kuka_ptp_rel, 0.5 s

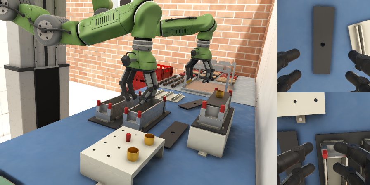R joints -14 -12 66 55 56 -143 -109, 492 -95 131, 0 0 -100, -100 2 0, 29, tips 18 -22 146, 18 23 146, -18 22 147, -18 -22 146. L joints 20 11 67 22 43 -123 6, 562 376 141, 0 0 -100, -96 28 0, 71, tips 19 44 146, 18 -44 147, -18 -43 147, -18 44 146. Torso joints 819. Base. Camera 792 -649 325, -46 85 -27, 87 49 8

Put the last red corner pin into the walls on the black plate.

R: PTP_REL {A1 13.88, A2 11.07, A3 -11.46, A4 -1.19, A5 -2.94, A6 3.80, A7 -22.92}
R: GRIP(28.9)
L: PTP_REL {A1 0.02, A2 -0.11, A3 0.11, A4 0.04, A5 0.04, A6 -0.04, A7 0.00}
L: GRIP(71.8)
